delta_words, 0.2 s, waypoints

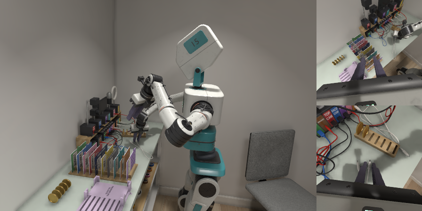R -130 747 1537, -19 88 43, 91 0 41, 20. L -117 398 1088, -43 82 38, 67 0 75, 30. Base. Camera 767, 2 29 96, 100 -5 0

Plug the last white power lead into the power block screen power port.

R down 3 L right 0 B500500500
